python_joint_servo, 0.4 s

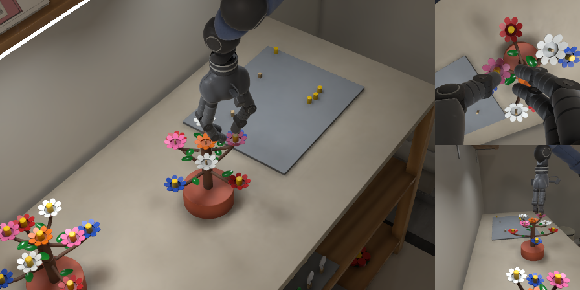R joints 125 12 -114 97 -71 32 130, 746 50 250, -2 -1 -100, 74 67 -2, 17, tips 0 -21 178, 15 19 178, -15 18 178. Torso joints 550. Base. Camera 307 1153 1390, 27 -65 -71, -93 -36 -3
arm.servo_j([2.179, 0.214, -1.992, 1.686, -1.240, 0.566, 2.265])
arm.gripper.move(0.017)
arm.move_thumb(0.000, -0.021, 0.178)
arm.move_index(0.015, 0.019, 0.178)
arm.move_middle(-0.015, 0.018, 0.178)
torso.move(0.550)
base.move(0.000, 0.000, 0.000)

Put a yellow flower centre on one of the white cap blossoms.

arm.servo_j([2.217, 0.300, -2.008, 1.758, -1.244, 0.568, 2.186])
arm.move_thumb(0.000, -0.021, 0.177)
arm.move_index(0.015, 0.020, 0.178)
